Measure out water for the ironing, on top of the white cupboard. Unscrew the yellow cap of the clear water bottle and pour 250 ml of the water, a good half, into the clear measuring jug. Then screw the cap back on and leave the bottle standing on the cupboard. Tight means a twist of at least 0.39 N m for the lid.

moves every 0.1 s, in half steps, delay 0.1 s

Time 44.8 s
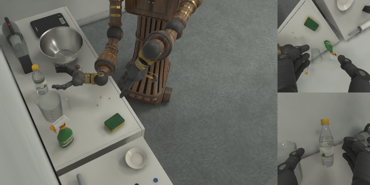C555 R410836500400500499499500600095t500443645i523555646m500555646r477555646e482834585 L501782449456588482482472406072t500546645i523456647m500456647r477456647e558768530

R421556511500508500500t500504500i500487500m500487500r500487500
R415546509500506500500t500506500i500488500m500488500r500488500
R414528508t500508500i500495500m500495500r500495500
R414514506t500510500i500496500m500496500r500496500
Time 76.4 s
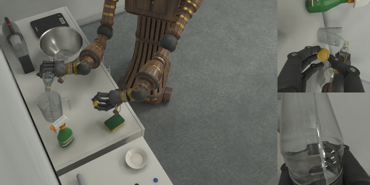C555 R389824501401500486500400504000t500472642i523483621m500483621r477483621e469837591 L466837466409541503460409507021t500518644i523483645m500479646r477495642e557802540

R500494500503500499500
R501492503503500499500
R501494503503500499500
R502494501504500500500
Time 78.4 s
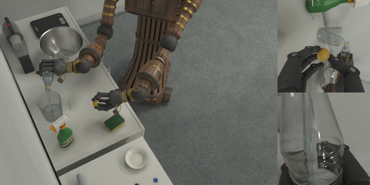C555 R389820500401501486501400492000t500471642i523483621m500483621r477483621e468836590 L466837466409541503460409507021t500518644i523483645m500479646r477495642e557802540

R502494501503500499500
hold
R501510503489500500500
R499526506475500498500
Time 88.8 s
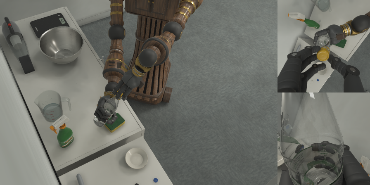C555 R478818430487470405412459525000t500470642i523483622m500483622r477483622e487817569 L498792447456588482558543569020t500517644i523483645m500479646r477500639e557772530

L495502496458584482500
L493502495460584482500
L493502497459584484500
L494502499459584484500
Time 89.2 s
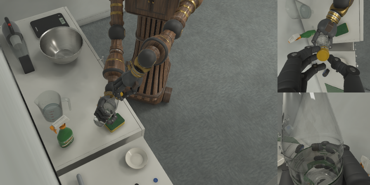C555 R477817430486471405412459525000t500470642i523483622m500483622r477483622e487817569 L497792446457588482589545507020t500517644i523483645m500479646r477500639e557768530

L494498499459578484500
L495496502463572484500
L495498502469562486500
L495498502473552488500t500472486m500525490r500499501
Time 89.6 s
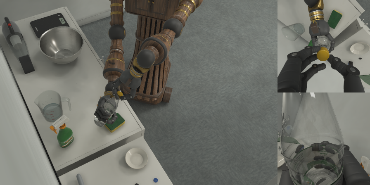C555 R478817430486471405412460525000t500470642i523483622m500483622r477483621e487817569 L496792446456588482580529447020t500517644i523483645m500479646r477500639e557767530

L497498503478542490500t500478490i500519492m500522491r500496502
L499498502482534492500t500475488i500520491m500523490r500497501
L499498502487526494500t500475488m500523491r500498501
L499500502491518496500t500480491i500517493m500520492r500497501
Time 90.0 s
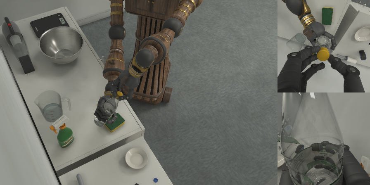C555 R478817430486471405412460525000t500470642i523483622m500483622r477483621e487817569 L495792446456588482561514422020t500517644i523483645m500479646r477497640e556766531

hold
L500498500498502499500
L500498500t500476489i500519492m500522492r500501500
Lt500472486i500521491m500524490r500503499
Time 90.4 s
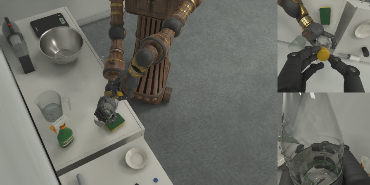C555 R478817430486471405412460525000t500470642i523483622m500483622r477483621e487817569 L495792446457588482556511418020t500518644i523483645m500479646r477495641e556766531

L501500503498502499500t500469483i500523490m500526489r500505498
L501498503493514497500
L499498502487526494500t500472485i500521490m500525490r500501499
L498498504484532493500t500477489i500519492m500522491r500497501
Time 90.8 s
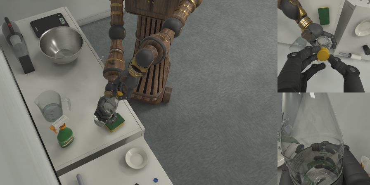C555 R478817430486471405412460525000t500470642i523483622m500483622r477483621e487817569 L495792447457588482551507414020t500517644i523483645m500479646r477499640e556766531

L498498504483534495500t500480491i500517493m500520492r500495502
L498498504483532495500
L498498504485530494500
L499498502491518496500
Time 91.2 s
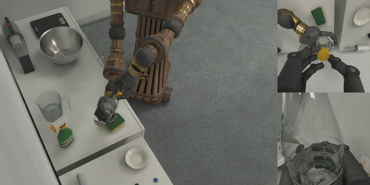C555 R478817430486471405412460525000t500470642i523483622m500483622r477483621e487817569 L494792447456588482528494404020t500518644i523483645m500479646r477495641e556768531

L499498502496506498500
hold
Lt500476488i500519492m500522491r500502499
L502498501498502499500t500480491i500517493m500520493r500500501
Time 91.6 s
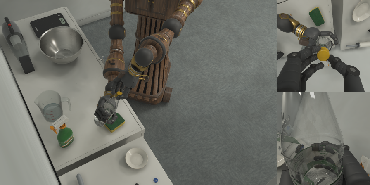C555 R478817430486471405412460525000t500470642i523483622m500483622r477483621e487817569 L494792447457588482523491403020t500518644i523483645m500479646r477495641e556767531

L501498503495510498500
L499498502491520496500
L499498502489524495500
L501498503489522495500
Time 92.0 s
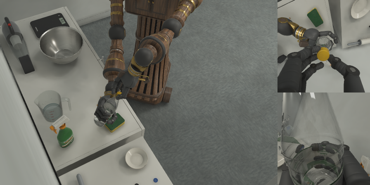C555 R478817430486471405412460525000t500470642i523483622m500483622r477483621e487817569 L494792447457588482513486402021t500518644i523483645m500479646r477495642e556767531

L501500503493514497500
hold
hold
Lt500478490i500518493m500521492r500501499
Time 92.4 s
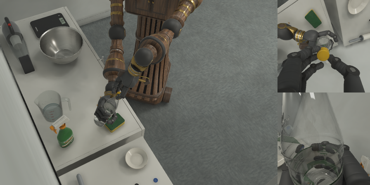C555 R478818430486471405412460525000t500470642i523483622m500483622r477483621e487817569 L494792448457588482504482402021t500518644i523483645m500479646r477495642e556768531

Lt500474487i500520491m500523491r500503498
Lt500479491i500517493m500520493r500500499
Lt500480491r500499500
hold
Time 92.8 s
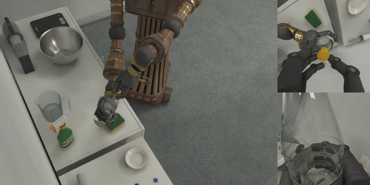C555 R478818430486471405412460525000t500470642i523483622m500483622r477483621e487817569 L494792448457588482505482402021t500517644i523483645m500479646r477496641e556768531

hold
L499500502496508498500
L499500502492516499500
L501498503490520498500
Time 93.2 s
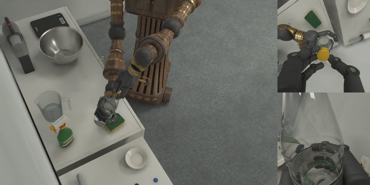C555 R478818430486471405412460525000t500470642i523483622m500483622r477483621e487817569 L494792448457588482500480402021t500518644i523483645m500479646r477495641e556768531

L501500503491518496500t500478490i500518493m500521492r500501500
L501500503495510498500
Lt500480491i500517493m500520493r500500501
hold
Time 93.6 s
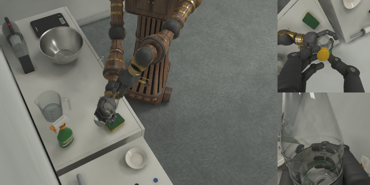C555 R478817430486471405412459525000t500470642i523483622m500483622r477483621e487817569 L494792448456588482490475404021t500517644i523483646m500479646r477496641e556769531

hold
L500498500496508498500
L499498502491516496500
L501500503489518495500
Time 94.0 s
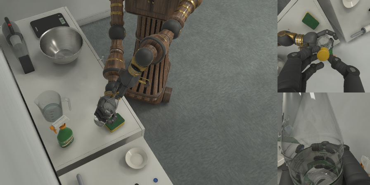C555 R478817430486471405412460525000t500470642i523483622m500483622r477483621e487817569 L494792448456588482486474405021t500518644i523483646m500479646r477495642e556769531

L501500503491518496500
Lt500478490i500518493m500521492r500501499
L500498500498504499500t500474487i500520491m500523491r500503498
Lt500478489i500518492m500521492r500501499
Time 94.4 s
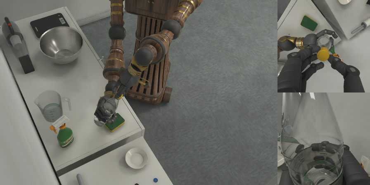C555 R478818430486471405412459525000t500470642i523483622m500483622r477483621e487817569 L494792448456588482477469408021t500517644i523483646m500479646r477495642e555770531

Lt500474487i500520491m500523491r500502499
Lt500469483i500523489m500526489r500504498
L501498503
L503494503t500470483
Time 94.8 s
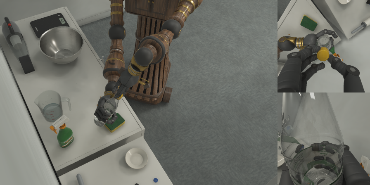C555 R478817430486471405412460525000t500470642i523483622m500483622r477483621e487817569 L494792448456588482476469408020t500517644i523483645m500479646r477499640e555769531

L504494502r500501500
L504492502t500473486i500521490m500524490r500498501
Lt500470483i500523489m500526489r500499500
hold
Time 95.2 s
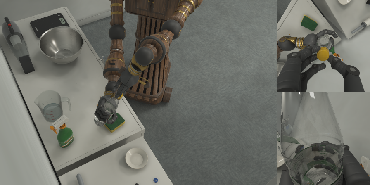C555 R478817430486471405412460525000t500470642i523483622m500483622r477483621e488817569 L494791448456588482476469408020t500517644i523483645m500479646r477499640e555770531

Lr500501499
Lr500501500
Lt500477488i500518492m500520492
L502496501t500492497i500506498m500507498
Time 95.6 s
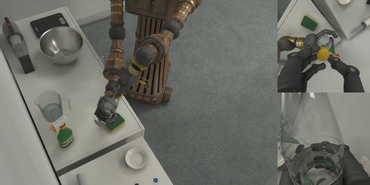C555 R478817430486471405412460525000t500470642i523483622m500483622r477483621e488817569 L494791448456588482476469408020t500517644i523483645m500479646r477500639e555770531

L500498500t500501500i500499500m500499500r500499500
L500500500t500502500i500498500m500498500r500497500
Lt500503500i500497500m500497500r500495501
Lt500504500i500496500m500497500r500495501
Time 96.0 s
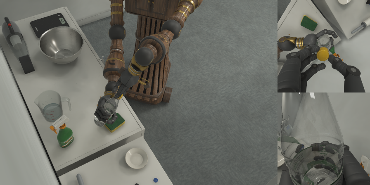C555 R478818430486471405412460525000t500470642i523483622m500483622r477483621e488817569 L494792448456588482476469408026t500519644i523481646m500476647r477498639e555770531

L499498502502498501500t500512500i500488500m500490500r500480505
L500498500507484503500i500490500m500490499r500478505
L501500498515468506500i500494501m500495500r500481505
L503502497526448511500t500504500m500501500r500488502
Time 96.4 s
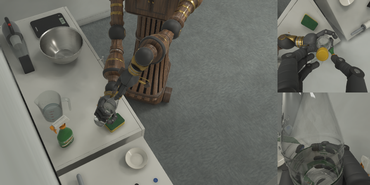C555 R478817430487471405412460525000t500470642i523483622m500483622r477483621e487817569 L494791448456588481484472405044t500529645i523471646m500467646r477479644e555769531

L506500496536432513500m500503500r500494501
L507500499539424515500r500496501
L506500501538420517500
L506502501538420517500
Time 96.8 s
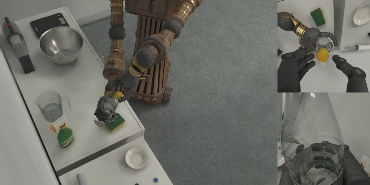C555 R478817430487471405412460525000t500470642i523483622m500483622r477483621e487817569 L495792447456588482535498406045t500531645i523470647m500469646r477471646e556768531

L506502501539420515500
L505500502539420515500
L504500506538422517500
L502500505538422517500
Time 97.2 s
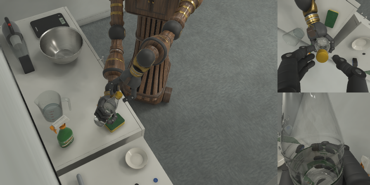C555 R478817430487471405412460525000t500470642i523483622m500483622r477483621e487817569 L497793447457588482580528447044t500531645i523470647m500469646r477470647e556770531

L502500505538420517500
L499500506538420517500
L497500507541422516500
L498496505541422516500
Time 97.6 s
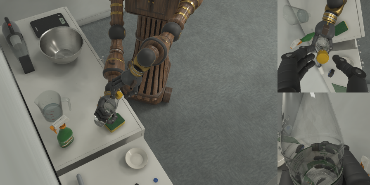C555 R478817430487471405412460525000t500470642i523483622m500483622r477483621e487817569 L496793448456588482588546510044t500531645i523470647m500469646r477470647e556774531

L498496505538420517500
L496498505538420517500
L495496502537424516500
L495494502531436514500
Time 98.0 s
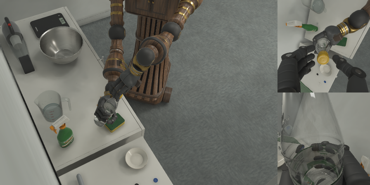C555 R478817430487471405412460525000t500470642i523483622m500483622r477483621e487817569 L496793449456588482558543569044t500531645i523470647m500469646r477470647e556774531

L496496500524452510500
L497496501513474506500
hold
hold
